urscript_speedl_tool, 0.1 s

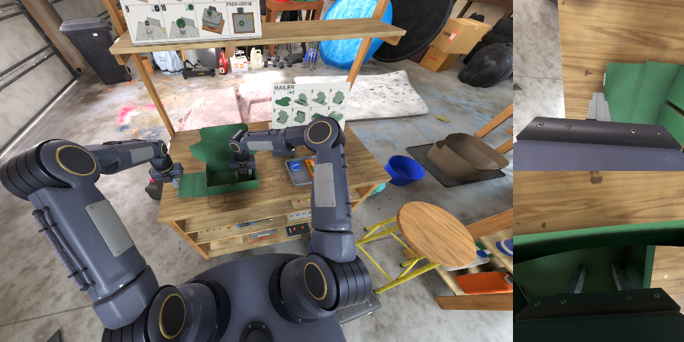R -63 666 496, 0 100 1, 98 0 18, 50. L -367 654 438, -1 100 0, 98 1 19, 0. Base. Head -12 52. Camera 1561, 0 78 62, 100 0 0

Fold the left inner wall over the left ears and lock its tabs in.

speedl(in_tool([0.000, 0.003, 0.002, 0.00, 0.00, 0.00]), a=5) # right
rq_move(139) # right
speedl(in_tool([-0.002, 0.022, -0.113, 0.00, 0.00, 0.00]), a=5) # left
rq_move(255) # left
set_base([0.000, 0.000, 0.00])
set_head([0.00, 0.00])
